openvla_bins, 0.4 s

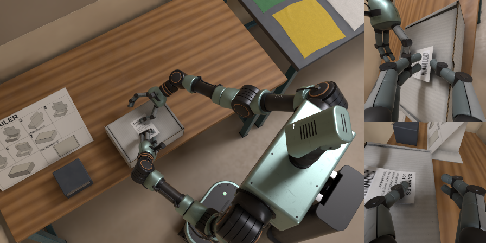R -193 -41 1699, -78 56 28, -56 -82 8, 61, tips 0 -40 146, 12 38 147, -12 39 146. L -127 62 1649, 8 -51 86, 48 77 42, 15, tips 0 17 145, 12 -15 147, -12 -14 147. Base. Camera 2476, 6 -37 -93

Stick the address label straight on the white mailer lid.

128 128 128 128 128 128 118 128 129 128 128 128 128 128 128 128 130 129 127 127 128 128 28 128 128 128 128 128 128 128 128 128 128 128 128
